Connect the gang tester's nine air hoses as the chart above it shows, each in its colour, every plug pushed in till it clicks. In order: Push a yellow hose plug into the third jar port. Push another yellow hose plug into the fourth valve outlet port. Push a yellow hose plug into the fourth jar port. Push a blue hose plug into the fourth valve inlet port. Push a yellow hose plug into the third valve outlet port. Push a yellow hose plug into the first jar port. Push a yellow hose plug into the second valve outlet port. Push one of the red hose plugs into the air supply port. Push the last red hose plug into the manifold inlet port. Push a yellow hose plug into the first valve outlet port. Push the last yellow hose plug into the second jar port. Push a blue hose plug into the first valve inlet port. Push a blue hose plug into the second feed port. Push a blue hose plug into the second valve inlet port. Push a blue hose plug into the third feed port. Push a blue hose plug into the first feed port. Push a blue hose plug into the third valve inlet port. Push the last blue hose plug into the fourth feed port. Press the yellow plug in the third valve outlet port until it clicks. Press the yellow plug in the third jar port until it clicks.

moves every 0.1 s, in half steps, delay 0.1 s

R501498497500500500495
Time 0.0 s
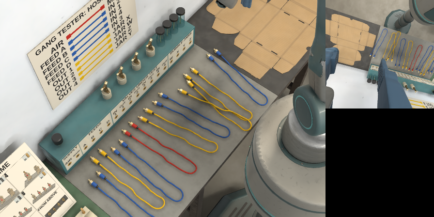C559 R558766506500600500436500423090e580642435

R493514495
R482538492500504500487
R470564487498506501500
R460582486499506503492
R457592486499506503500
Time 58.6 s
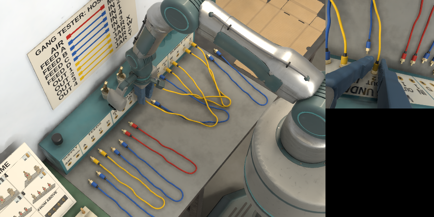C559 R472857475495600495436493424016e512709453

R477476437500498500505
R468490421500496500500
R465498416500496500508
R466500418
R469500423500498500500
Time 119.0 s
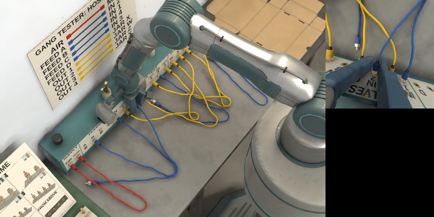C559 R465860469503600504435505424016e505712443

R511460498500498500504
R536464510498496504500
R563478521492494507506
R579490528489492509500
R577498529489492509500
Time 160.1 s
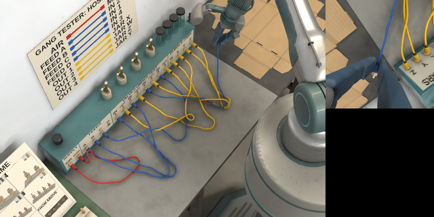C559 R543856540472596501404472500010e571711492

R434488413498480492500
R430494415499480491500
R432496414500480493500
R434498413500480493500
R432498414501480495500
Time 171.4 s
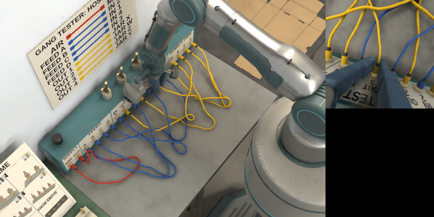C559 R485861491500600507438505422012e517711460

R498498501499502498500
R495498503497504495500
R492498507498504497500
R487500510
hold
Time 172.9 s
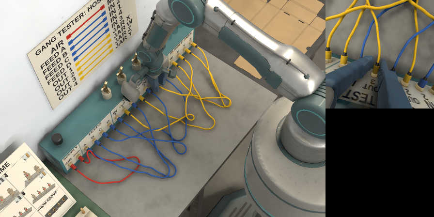C559 R485862491503600504436505423018e516712460

R506452499
R525452520500500500504
R548466546
R561484566
R566498575
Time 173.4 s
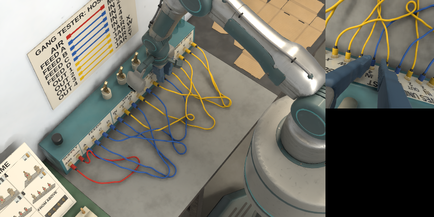C559 R493852499503600504436505423022e524704464

R568502578
R567502577502502499500
R566502575
R564500571501500497505
R555498559
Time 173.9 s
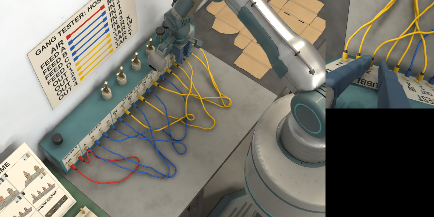C559 R510854519503600504436505424022e535707475

R538498542
R520498519502502499497
hold
R501496497
hold
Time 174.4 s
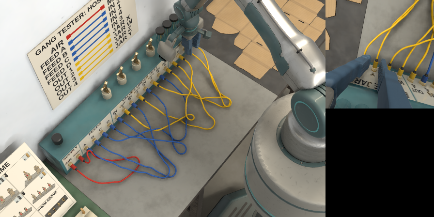C559 R517854527504600504435505424024e541709480

hold
hold
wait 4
R498498497
hold
hold
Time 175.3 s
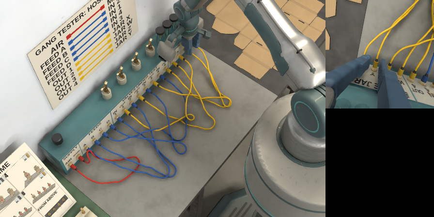C559 R516854527504600504435506424024e541709480

R501496497
hold
R502504499502498503494
R501520502504496507500
R499532503504496507500
R499532503
R500524500503498501497
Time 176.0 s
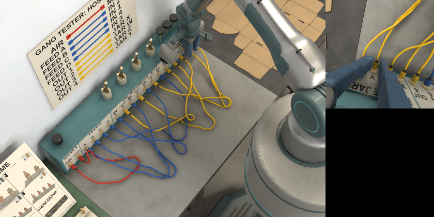C559 R516858527500600506437505423018e542712481

R503510501
hold
R502496499
hold
R501496497500500500485
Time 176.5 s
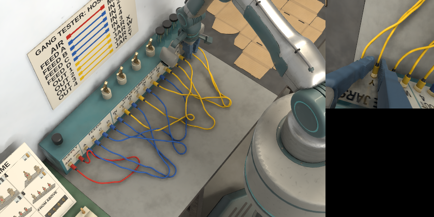C559 R517862528500600507438505422015e541715482

hold
hold
hold
hold
hold
R499496498498502497500
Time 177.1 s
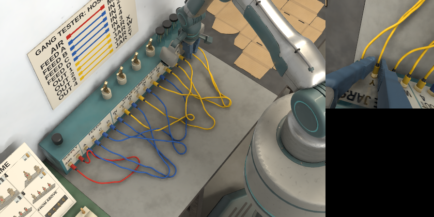C559 R517862528500600507437505422012e542715482

R497496499494506494500
R492496502
R490498506
R489498509
hold
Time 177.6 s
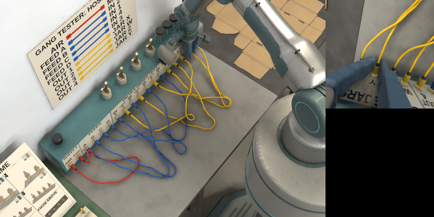C559 R516861528503600504435505424012e541716481

hold
R495498503
R499500498503498501515
R501498497502500499506
R501498497500500500500
hold
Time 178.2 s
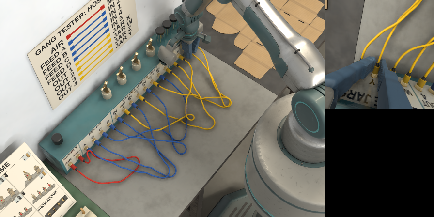C559 R516861528503600505435505424013e541716481

R503492498
R503468494
R503442494
R501416495
R504400495
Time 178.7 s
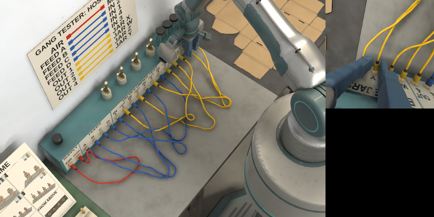C559 R517856528503600505436505424018e541710480

R523400491500500500505
R549412488497500499508
R577438486
R597462483498500501505
R604474479498500501500
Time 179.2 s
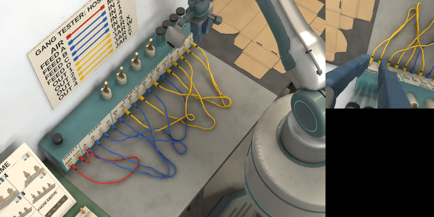C559 R527833526502600504436505424026e550689476

R604476479497500499506
R603478478497500499500
R604478479497500499505
R605478481497500499500
R605478481498500501505
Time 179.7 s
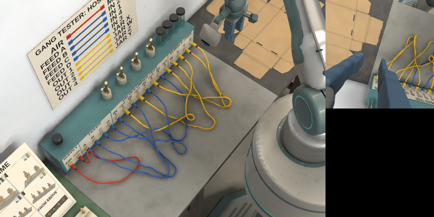C559 R555827521501600502436502423042e568678476

R604478479498502501500
R600478481497502499503
R582482483497500499500
R559486487
R530492492
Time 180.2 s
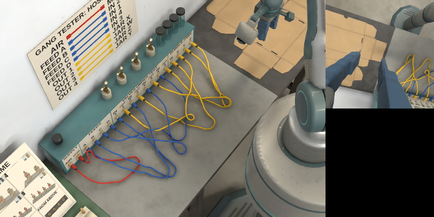C559 R583821516499600500436500423050e587671474

R510496497
hold
hold
R501496497
hold
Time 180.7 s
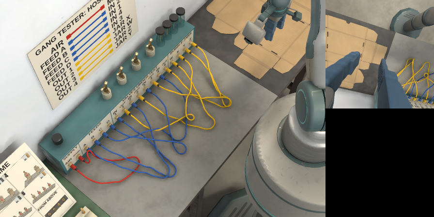C559 R585821516500600500436500423050e588671474

hold
hold
hold
hold
hold
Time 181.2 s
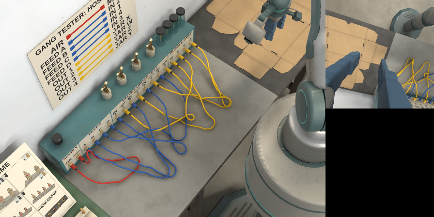C559 R586821516500600500436500424050e588670474

hold
hold
hold
hold
hold
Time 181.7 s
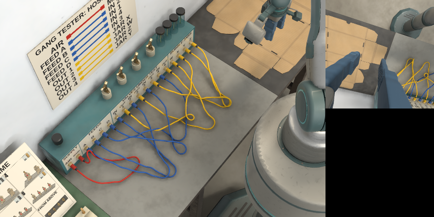C559 R586821516500600500436500424050e588670474

done
